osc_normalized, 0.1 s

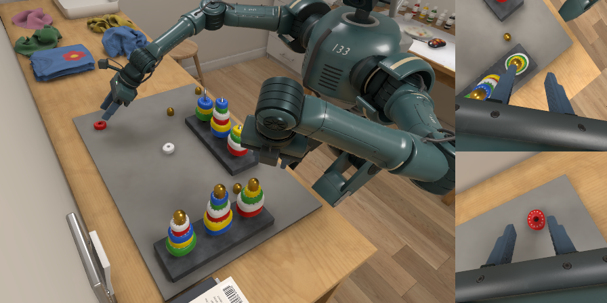R 739 -220 75, 65 -2 -76, -2 -100 0, 47. L 441 298 256, -26 -31 -91, -77 64 0, 43. Base. Camera 716 672 700, -31 -65 -69, -93 37 6

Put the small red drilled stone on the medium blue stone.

[0.039, -0.010, -0.015, 0.000, 0.000, 0.000, 0.14, 0.000, 0.000, 0.000, 0.000, 0.000, 0.000, 0.23, 0.000, 0.000, 0.000]
